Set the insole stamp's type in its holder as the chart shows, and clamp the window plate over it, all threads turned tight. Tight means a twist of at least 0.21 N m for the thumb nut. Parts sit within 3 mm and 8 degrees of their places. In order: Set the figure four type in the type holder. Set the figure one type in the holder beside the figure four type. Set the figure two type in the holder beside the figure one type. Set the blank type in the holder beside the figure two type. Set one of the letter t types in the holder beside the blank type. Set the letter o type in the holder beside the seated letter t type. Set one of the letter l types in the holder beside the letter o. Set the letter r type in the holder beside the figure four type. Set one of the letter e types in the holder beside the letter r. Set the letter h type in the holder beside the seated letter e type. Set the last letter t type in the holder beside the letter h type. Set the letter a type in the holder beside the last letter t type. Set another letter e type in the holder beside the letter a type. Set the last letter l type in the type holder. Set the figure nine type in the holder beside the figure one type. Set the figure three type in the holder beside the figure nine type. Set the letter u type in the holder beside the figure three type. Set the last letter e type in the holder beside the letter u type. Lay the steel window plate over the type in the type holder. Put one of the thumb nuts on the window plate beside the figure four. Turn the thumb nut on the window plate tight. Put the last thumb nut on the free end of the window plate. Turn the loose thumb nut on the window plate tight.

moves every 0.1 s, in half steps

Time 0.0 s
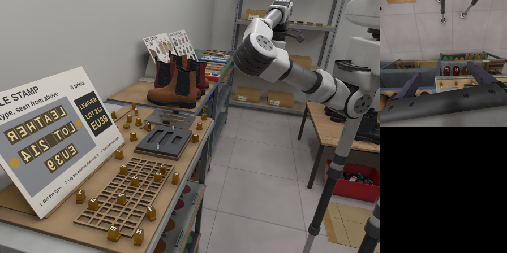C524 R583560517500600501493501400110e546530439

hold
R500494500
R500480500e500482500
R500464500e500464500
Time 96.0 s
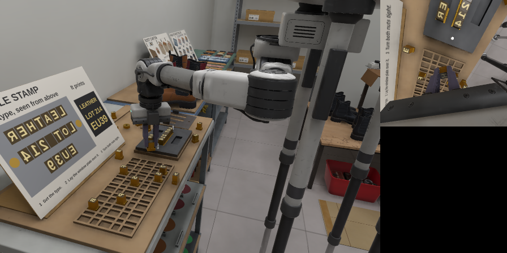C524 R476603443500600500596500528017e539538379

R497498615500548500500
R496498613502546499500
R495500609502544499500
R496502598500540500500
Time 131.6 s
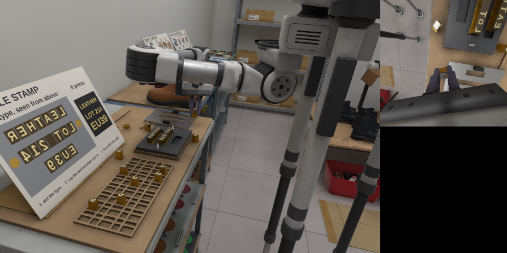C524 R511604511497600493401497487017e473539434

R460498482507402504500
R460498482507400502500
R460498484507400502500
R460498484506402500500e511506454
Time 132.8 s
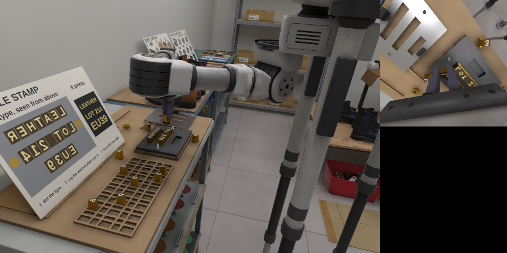C524 R484605499502600507578503437017e481539405

R466528482504422493500
R475530484503440495500
R484524488501460496500
R490514494501478498500
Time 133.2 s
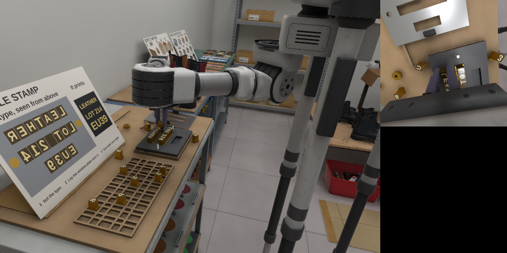C524 R479610496502599510596501471017e483544400

R495506497500492500500
R500502500
hold
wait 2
R499500498
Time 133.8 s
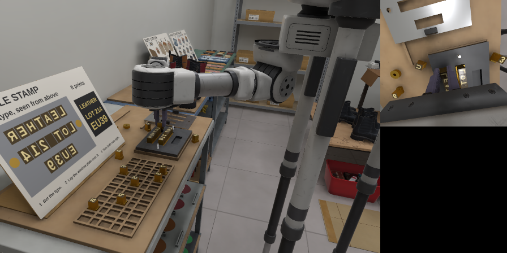C524 R479611496502599510597501474017e483544400

R500502494
R500504494
R499504496
hold
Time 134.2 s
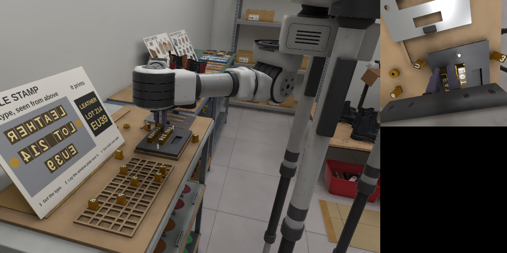C524 R479612495502599510597501474017e483545399

R501502498
R501504498
R498504499
R496504501
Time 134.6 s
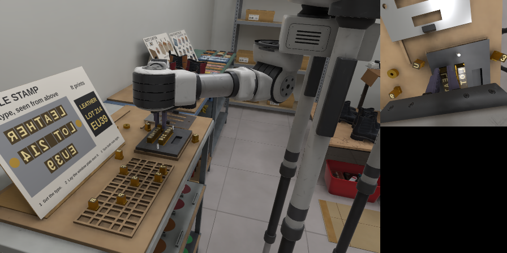C524 R479613494502599510597501474017e484545399

R500506500
R502508499
R501510498
R499508498
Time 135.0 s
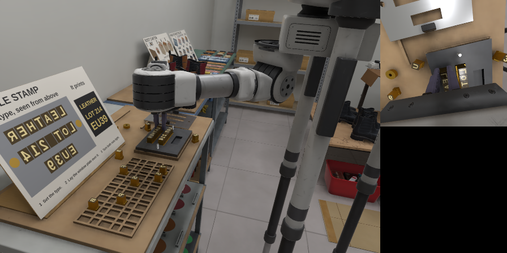C524 R478615494502599510597501474017e484546399

R499504498
hold
hold
R500500500500500500510
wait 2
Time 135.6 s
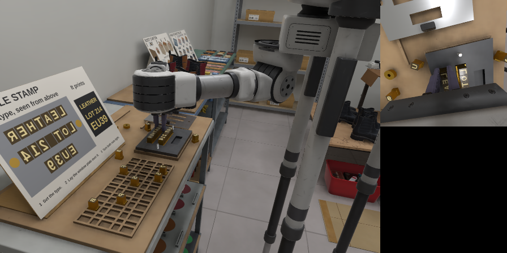C524 R478615494502599511597501474017e484546398

hold
hold
hold
R499492498
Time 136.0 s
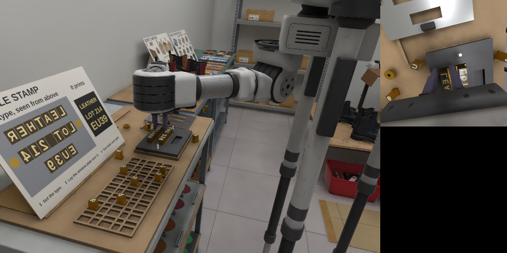C524 R478615494502599510597501474027e484546398

R499480498
R495468497498504499500
R486458495498514499500
R470462497496534499504
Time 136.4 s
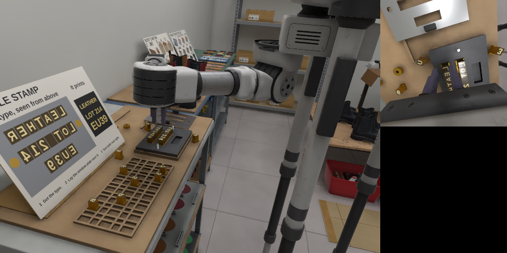C524 R476607493503600509594500467027e484542398

R452478498491554496500
R434490501490572492500
R420498503489588490500
R414502504490598486500
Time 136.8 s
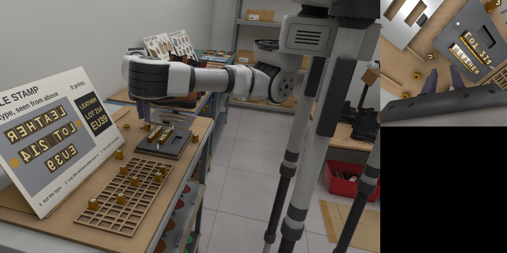C524 R461605494511599497560491421031e480541407

R412504505493600483500
R414506502494598479500
R417512499496596476500
R427518499498586478500
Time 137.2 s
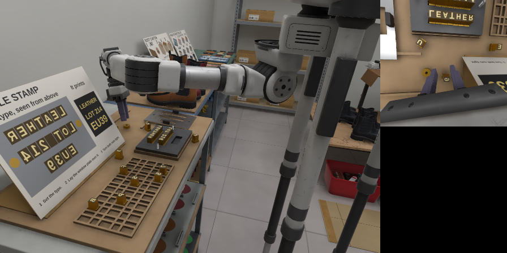C524 R445606494519597483499483401031e474544423

R443524496501570479500e488506563
R460520496500550484500e494496547
R477512498500530492500e497496528
R489508499501514498500e499496511
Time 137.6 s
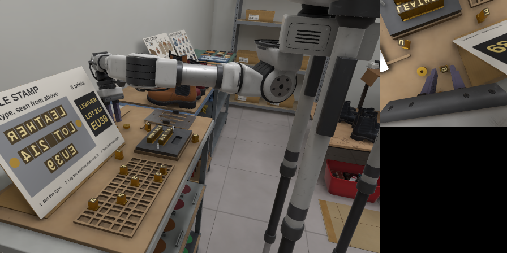C524 R435611494523594475459486410031e472544434

Re499504502
hold
hold
hold
hold
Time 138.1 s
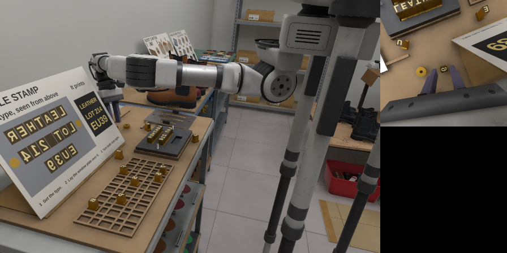C524 R435611494523594475458486410031e472545434

R503506497500498500500
R507516496500496500500
R509524494500494500500
R509528494500494500500
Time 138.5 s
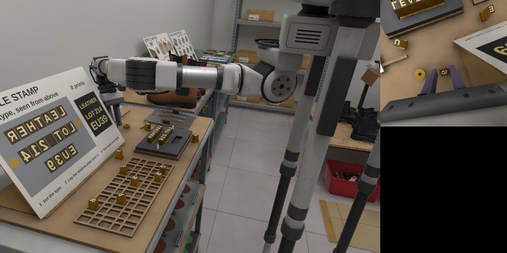C524 R436614493523594476460486409031e472546433

R507522494500494500500
R505514497500496500469
hold
hold
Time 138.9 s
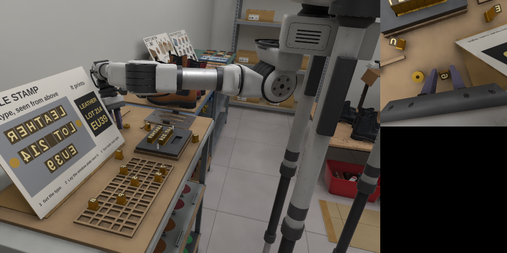C524 R437617492524594476463486408031e473548431

R500500500
hold
hold
R498498501
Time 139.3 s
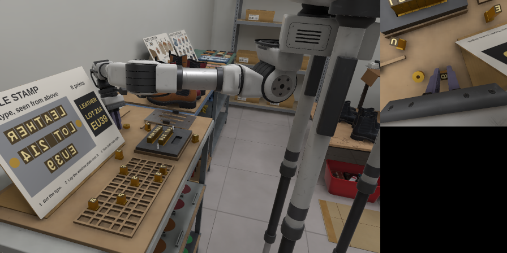C524 R437617492524594476463486408017e473548431

R495484503
R494466508500498500500
R502448508501488504500
R518438504502474508500
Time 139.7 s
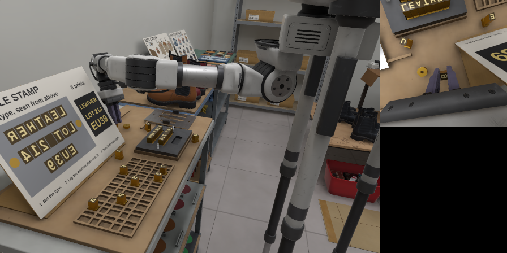C524 R437611493524595478467486407017e473544432

R545450492504456514500
R572472481507440517500
R592488474508426516500
R605496468509416512500
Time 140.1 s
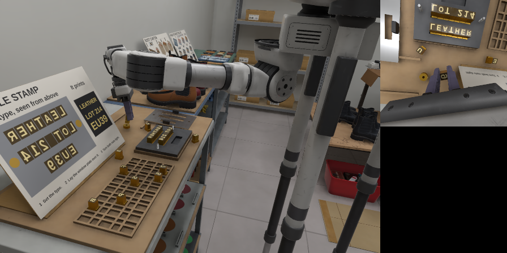C524 R451603490519598491510489401017e477539413

R611498465513412509500e558484383
R613498464514412505500
R613498464516414500500
R609500465518414497500
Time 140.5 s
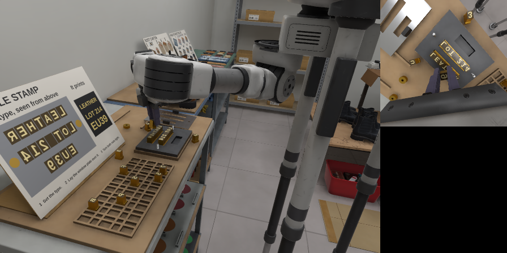C524 R475603482513598512568500427017e491536388

R599508468517422493500
R585518471514434490500
R560528476510452491500
R537530482507470494500
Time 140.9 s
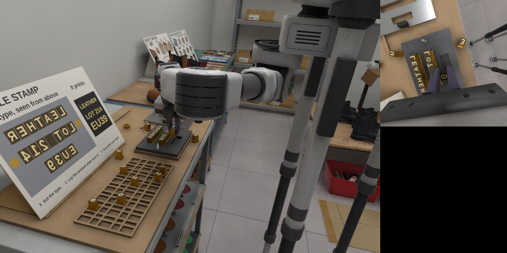C524 R493608475508596528596501471017e508538372

R518526491503486497500
R505516497
R499508498
hold
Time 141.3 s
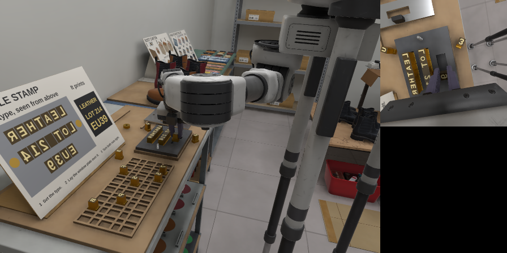C524 R495611474507595530597500475017e510540370

hold
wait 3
R497504497
R497508497
R498506499
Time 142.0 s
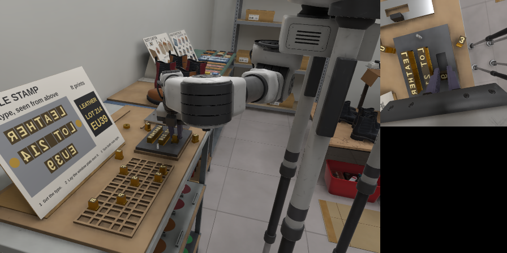C524 R495612473507595529597500474017e510540369

R498504501
R502502499
R501502498
R498504499
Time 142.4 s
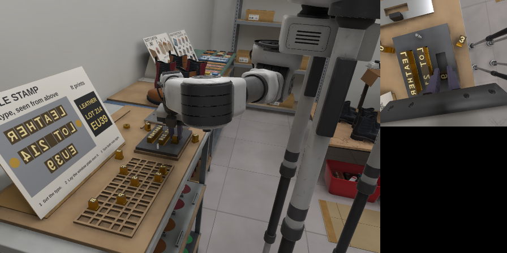C524 R494613473507595530597501474017e511541369

R498506499
R499506496
R500508494
R500510494
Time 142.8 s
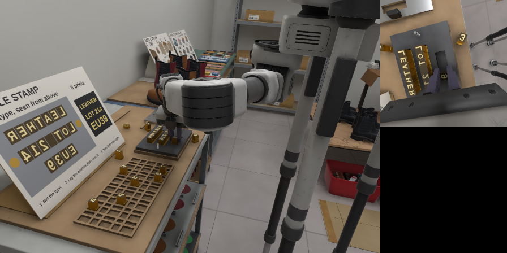C524 R494614473507595530597500474017e511541369

R499508496
hold
hold
R500500500500500500500
hold
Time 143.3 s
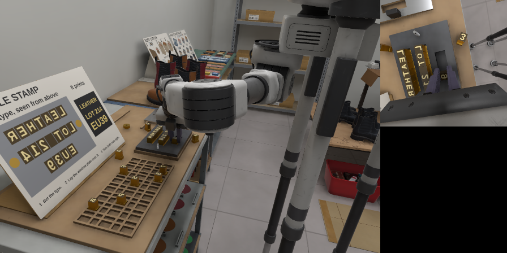C524 R494615472507595530597501474017e512542368

hold
hold
R500500500500500500510
hold
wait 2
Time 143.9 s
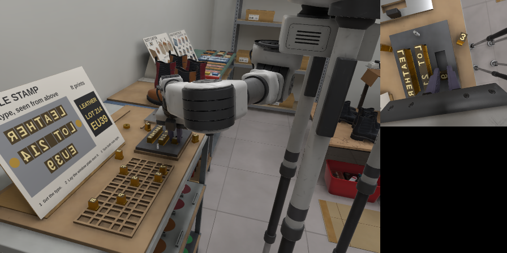C524 R494615472507595531597501474018e512542368

hold
hold
R499496498
R498486492
R499476490498496499500
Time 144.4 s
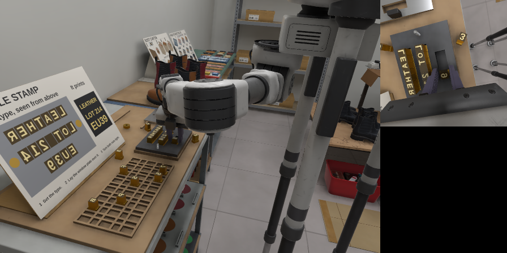C524 R494614472507595530597501474027e512541368

R505464495493488496500
R514460505488476493497
R526472522479458489500
R539488537470442487500
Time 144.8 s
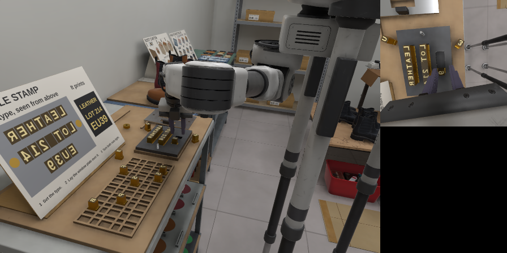C524 R497606473507597523600494494026e508532372

R547500544464432491500
R550508547463426493500
R545514544468430496500e417474623
R539518537473440501500e430514603
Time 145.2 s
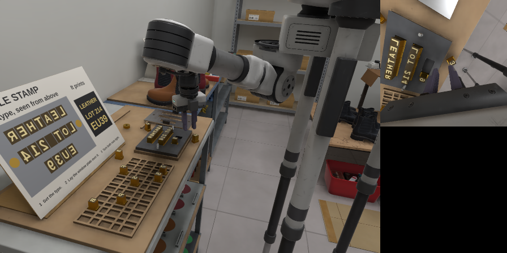C524 R506607482507600502591493540024e489521398

R527516524482458501500e455520572
R516512512490478501500e477508545
R507506504494490502500e489500521
hold
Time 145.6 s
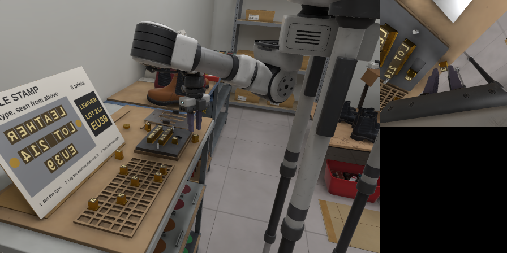C524 R512610486506599492577500563024e482523409

hold
hold
hold
R500508500
R499518498500498500500
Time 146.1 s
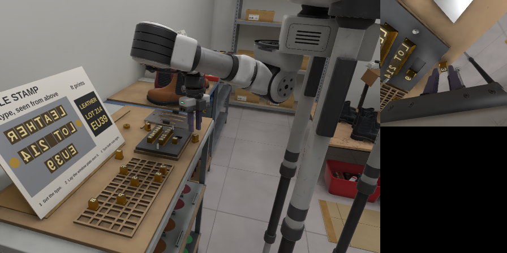C524 R512611486506599492577500564024e482524410

R501526498500494500500
R501528496502494499500
R501524496
R501514498500498500476
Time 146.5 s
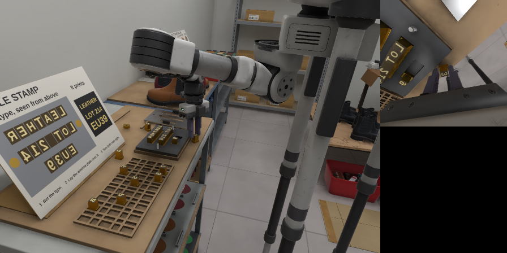C524 R512617486507599493575500566024e481527409

R500506500
hold
R500500500
hold
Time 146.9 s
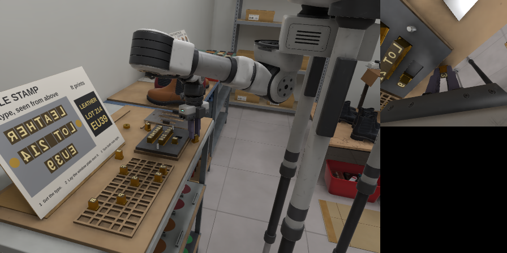C524 R512617486507599492575500567017e481527410

hold
R500498500
R498484501
R496466501500502500500
R490448501500512500500
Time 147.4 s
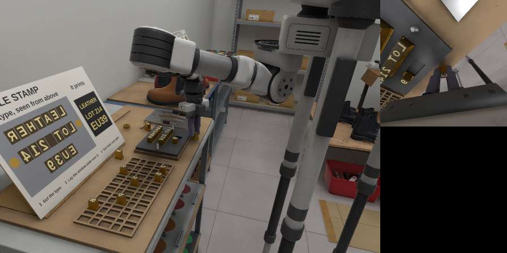C524 R511615486507599492575500566017e482525409

R482440496502526499500
R472452489502546499500
R464472481501564502500
R456496474501580502500
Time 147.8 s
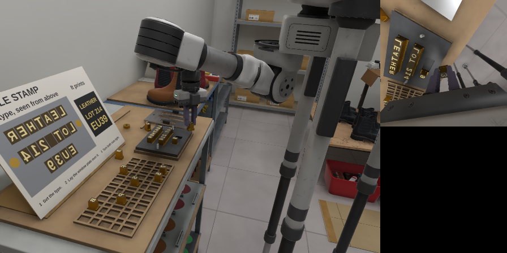C524 R507604484505600492590500545017e486521403

R453516469500586500500
R457526470498576501500
R467528476498560501500
R479522485498540501500
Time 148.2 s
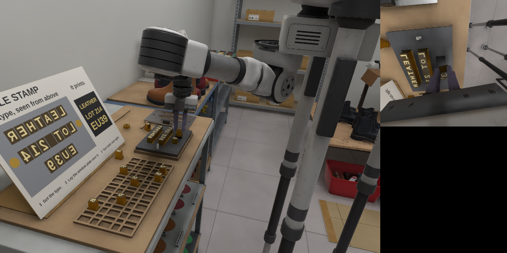C524 R497608478498600490599500488017e488525397

R489514490500520500500
R497506495500508500500
hold
R501500502
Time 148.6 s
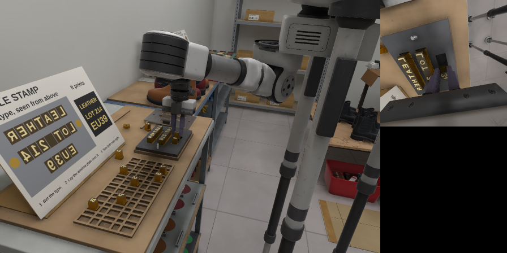C524 R495610476497599490597500474017e489526396

hold
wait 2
R500500500
R500504500
R499506498
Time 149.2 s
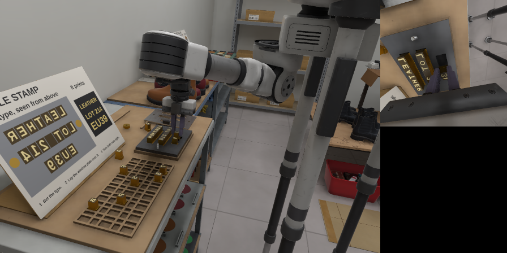C524 R495611476497599490597500474017e488526396

R498506499
R499504498
R501504498
hold
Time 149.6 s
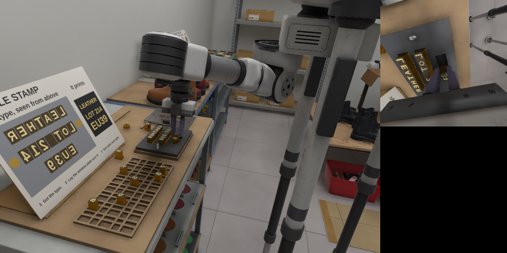C524 R495612476497599490597500474017e488527396

R498502499
R498504499
R499508498
R499508498
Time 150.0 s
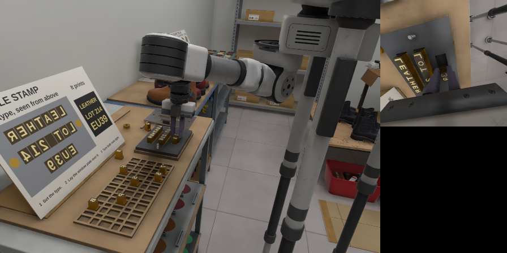C524 R495613475497599490597500474017e488528395

R499508496
R499508496
hold
hold
R500500500500500500500
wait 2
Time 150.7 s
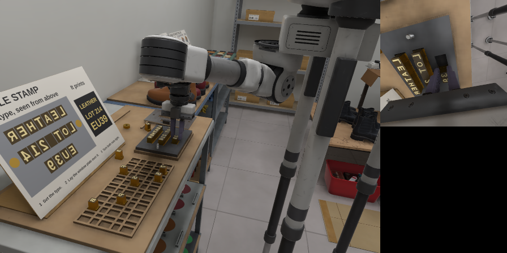C524 R495614475497600491597500474017e488528395

hold
R500500500500500500510
hold
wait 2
R500498500
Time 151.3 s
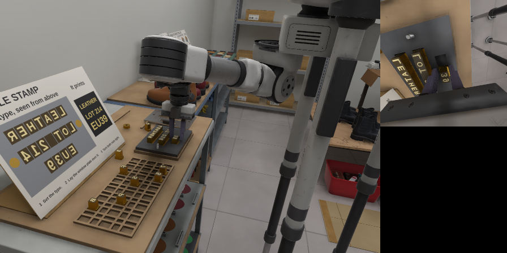C524 R495614475497600491597500474027e488528395

R500488500
R499474502498502501500
R492462510500506500500
R481460522501510498497
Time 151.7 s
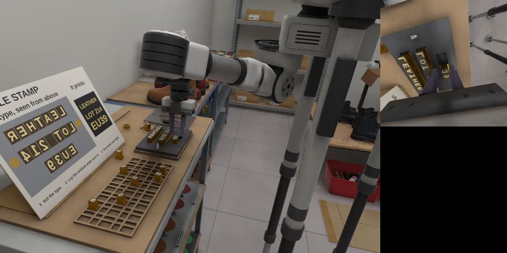C524 R494609476497600491596500472027e489525395

R466470536503520497500
R451486550503530497500
R436498564505538495500
R426504573507542494500
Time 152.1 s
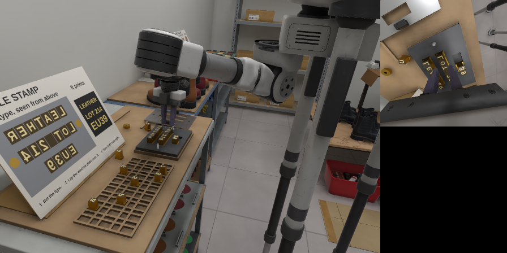C524 R486605485498600493590499457024e484527402

R424512574507542496500
R429520568508540498500
R442524555506534500500
R457522540504526501500
